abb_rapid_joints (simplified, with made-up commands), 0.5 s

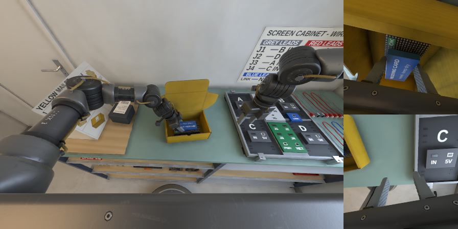R joints 117 51 -123 122 -72 8 -30, 440 -355 191, 0 0 -100, 12 -99 0, 50. L joints 80 11 -103 93 -45 -9 82, 502 -57 58, 7 -49 -87, 99 11 2, 57. Torso joints 817. Base. Head 0 52. Camera 126 1 646, 62 0 -79, 0 -100 0
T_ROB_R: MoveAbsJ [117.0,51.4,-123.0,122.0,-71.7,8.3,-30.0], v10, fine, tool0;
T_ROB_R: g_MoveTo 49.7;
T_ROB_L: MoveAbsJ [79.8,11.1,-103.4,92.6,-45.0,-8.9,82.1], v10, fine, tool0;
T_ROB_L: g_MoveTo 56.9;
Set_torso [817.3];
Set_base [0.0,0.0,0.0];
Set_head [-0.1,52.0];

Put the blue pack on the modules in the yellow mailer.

T_ROB_R: MoveAbsJ [116.9,51.4,-123.0,121.9,-71.6,8.3,-30.1], v10, fine, tool0;
T_ROB_L: MoveAbsJ [78.6,11.2,-103.8,91.7,-43.8,-9.5,80.6], v30, fine, tool0;
T_ROB_L: g_MoveTo 70.9;
Set_base [-0.1,0.0,0.0];
